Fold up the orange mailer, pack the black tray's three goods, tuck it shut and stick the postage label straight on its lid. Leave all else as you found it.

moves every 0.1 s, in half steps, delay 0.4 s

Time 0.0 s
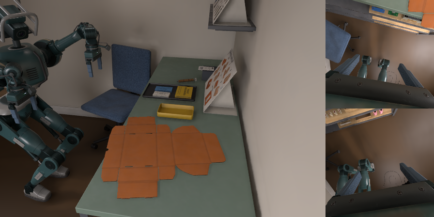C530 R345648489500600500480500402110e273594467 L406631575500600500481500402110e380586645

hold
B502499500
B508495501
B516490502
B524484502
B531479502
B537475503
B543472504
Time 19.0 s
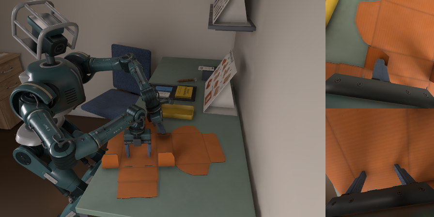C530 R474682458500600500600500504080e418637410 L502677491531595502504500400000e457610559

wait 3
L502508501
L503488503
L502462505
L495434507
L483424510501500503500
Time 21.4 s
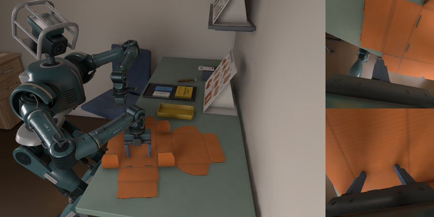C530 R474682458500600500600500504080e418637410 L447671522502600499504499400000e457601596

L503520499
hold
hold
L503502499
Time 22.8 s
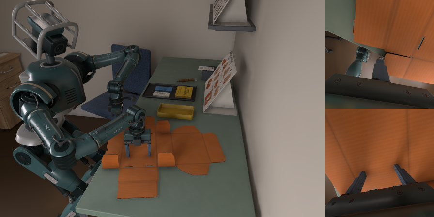C530 R474682458500600499600500504080e418637410 L443681521501600500504500400000e459606591

L503458447
L503476436e498484443
L504494428e497492434
L506512424
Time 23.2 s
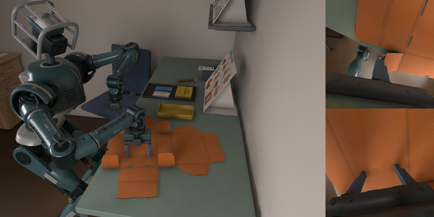C530 R474682458500600500600500504080e418637410 L443673517500600501504501400000e458602589

L507524427
L506536433
L505544441
L504554458
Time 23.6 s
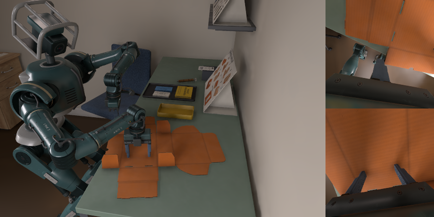C530 R474682458500600500600500504080e418637410 L443667505500600500504500400000e458599577

L505556474
L503542488
L503526497
L503514499
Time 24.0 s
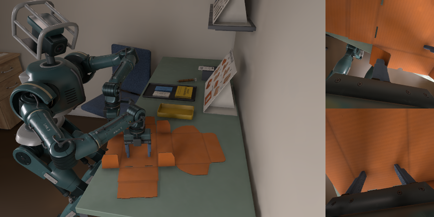C530 R474682458500600500600500504080e418637410 L444673491500600501504501400000e457604563

L503514499
hold
hold
hold
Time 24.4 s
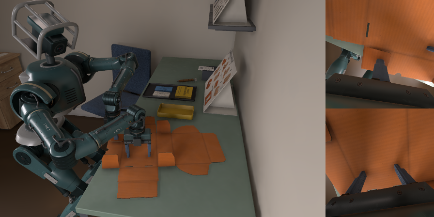C530 R474682458500600500600500504080e418637410 L444681488500600500504500400000e457609560

L503510499
L501490503
L502464505500500500540e497474507
L501428507500500500540e494454515
L501408509500506500540
L500414515500542500540
L502436520502582501540
L503466525502604501540
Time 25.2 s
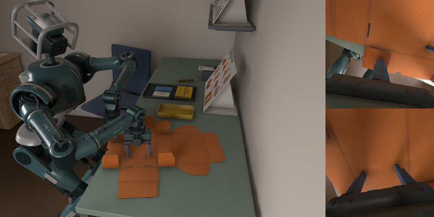C530 R474682458500600500600500504080e418637410 L444677488500600500504500400001e457607561

L502488527502610501540e508510527
L504500528502610501540e507512525
L504504528502610501535e507516525
L504518528502608501500e510526528
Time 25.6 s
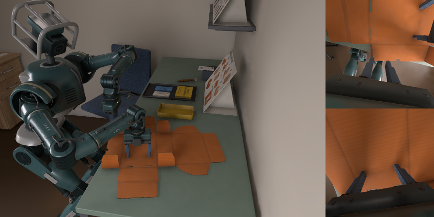C530 R474682458500600500600500504080e418637410 L444660491501600500475500403037e456600565

L503538525502598501500e510534522
L505568515502562501500e510542508
L507586505502524501500
L517560501
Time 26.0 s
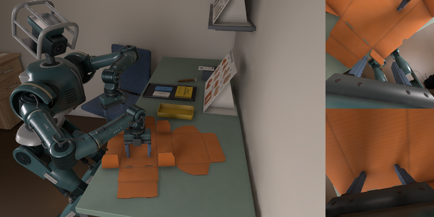C530 R474682458500600500600500504080e418637410 L444658497501600500413500451073e458602571

L528520501
L530492500
L528482501
L532476501
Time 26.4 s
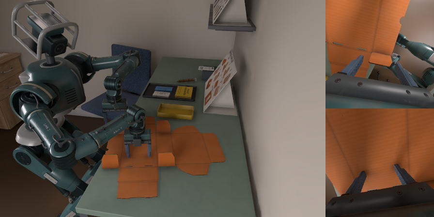C530 R474682458500600500600500504080e418637410 L444671501500600500400500496090e460611574

L539472501
L545474501
L549478501
L556484502
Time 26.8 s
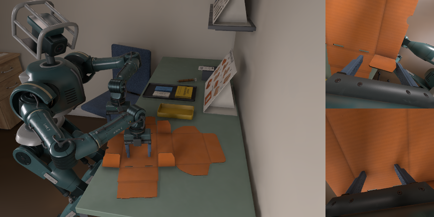C530 R474681458500600500600500504080e418637410 L449671501499600500400499496091e460612575

L559490503
L561500504
L559510503e500500500
L553518503e500502500
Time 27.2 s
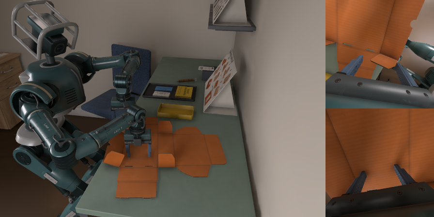C530 R475682458500600500600500503080e418637410 L456665501499600500400499496092e460610576

L547526502e501508498
L539536501e502514496
L532542502
L517540501
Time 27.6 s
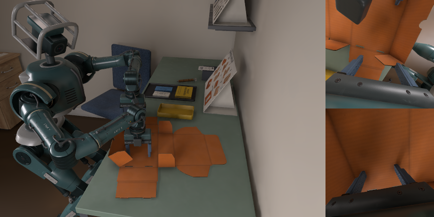C530 R475682458500600500600500503080e418637410 L466663502498600500400498496091e460609577

hold
hold
hold
R501482498
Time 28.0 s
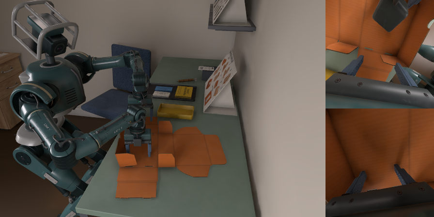C530 R475682458500600500600500503080e418637410 L474664502499600499400499495089e460611576

R503438499500498500480
R503398503e513444501
R494392510501500498463e508426497
R472418525e500428494
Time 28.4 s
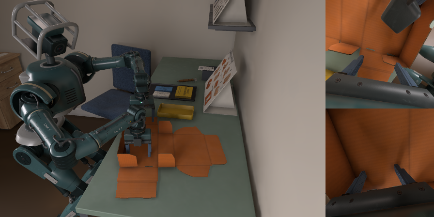C530 R474681458500600500600500503080e418637410 L476665502498600499400498495089e460611576

R447450543e496446494 Le501504498
R427480556e495474496
R419502559e497496497
R435534547
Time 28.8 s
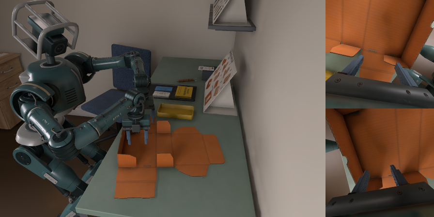C530 R473662459501600500600499504054e420628410 L475666502498600499400498495090e460611576

R461562531501500503490
R483586515
R496590505502500501464
R500574500
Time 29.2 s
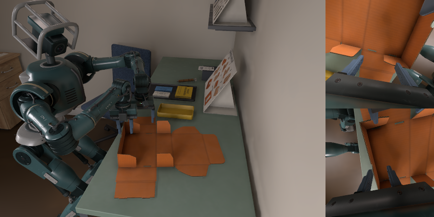C530 R458658471501600500600499504040e419621409 L475666502498600499400498495090e460611576

R500550500
R502528501
R504518500 L500518500
R504530500500498500500 L509496499502504496500
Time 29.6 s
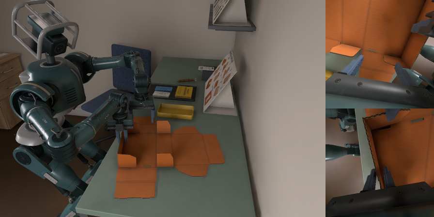C530 R455676474500600500600500504017e419628409 L475666502498600500400498495090e460611576

R504542500 L522470500502508494500
R504546500 L559462499500506489500
L594476498500502485500
L613498500500500480500
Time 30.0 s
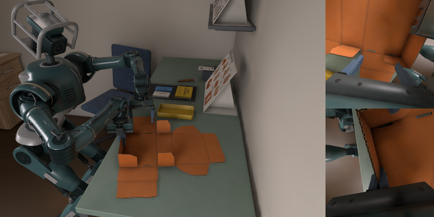C530 R454679474500600500600500503003e418631409 L475666502498600500400498496090e460611576

L610510501499500476500
L584524501500500478500e499504482
L553542498502500486500
L525566497
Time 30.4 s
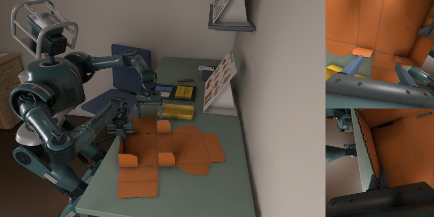C530 R455680474501600500600499503002e418631409 L488660502506600500400506499090e460609573

L507582499
L487560499
L475522498
L475494498
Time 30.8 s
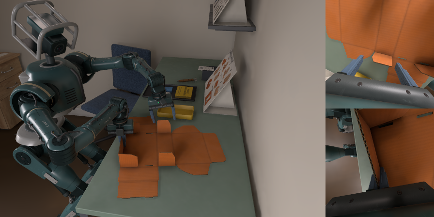C530 R455680474501600500600499504003e418632409 L503666502519598501402519500090e459610569

L479482498
L477474499500500506500
L470470498499500513500
L460470496500500520500e497482501
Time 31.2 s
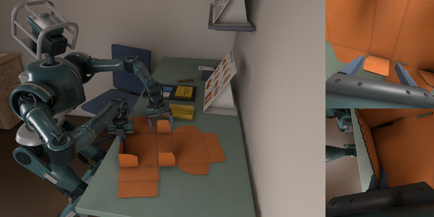C530 R455680474501600500600499504003e418632409 L499675502519598500402519500090e460616571

L452474495501500524500e497482497
Re501508503 L448482495501502524500
L447490497500502522500
L445500497
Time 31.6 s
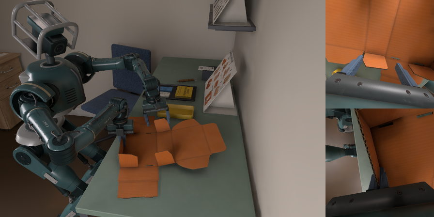C530 R455680474501600500600499504003e418632409 L495668503515599500401515499092e460613573

L448510495501500509491
L456518497
L464524498501500507485
L477530499
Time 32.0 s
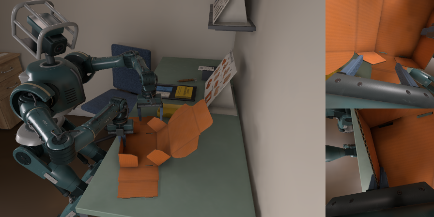C530 R455680474501600500600499504003e418631408 L485663502503600500400503499091e460610574

R501536498498500504519 L489534500
R501524498 L497534501
R503490499 L502536501
R512452498
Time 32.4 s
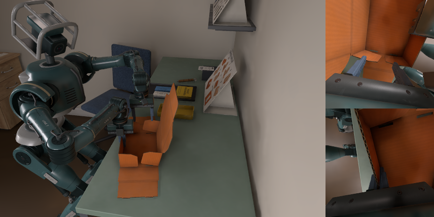C530 R455680474501600500600499504003e418631408 L476664502502600500400502499074e460610576

R505412498
R506398492 L503536503
R508406482500498500514
R514440452
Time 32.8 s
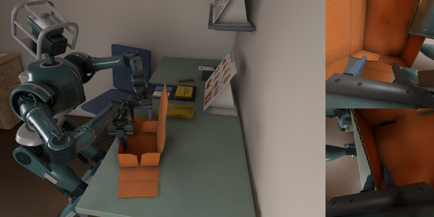C530 R455680474500600500600500504022e418631409 L475665502502600499400502499073e460610576

R521476418499504502500
R528496392499526502500e443496459
R531498379500550500500e437494459
R533496375500570500500e441496465
